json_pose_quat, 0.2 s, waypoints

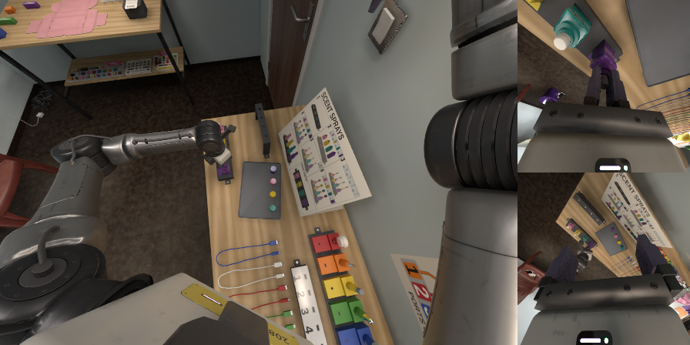R 641 44 591, 22 10 -97, 0 -99 -10, 94. L 416 275 130, 0 0 -100, -30 -95 0, 13. Base. Head 24 69. Camera 211 23 749, 33 15 -93, 40 -91 0
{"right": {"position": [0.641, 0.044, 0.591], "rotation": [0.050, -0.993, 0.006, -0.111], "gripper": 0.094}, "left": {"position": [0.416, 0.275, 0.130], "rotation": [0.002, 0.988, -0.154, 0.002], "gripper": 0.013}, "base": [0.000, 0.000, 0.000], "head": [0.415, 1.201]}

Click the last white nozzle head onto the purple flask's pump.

{"right": {"position": [0.640, 0.044, 0.591]}, "left": {"position": [0.415, 0.275, 0.130], "rotation": [0.001, 0.988, -0.154, 0.001], "gripper": 0.000}}
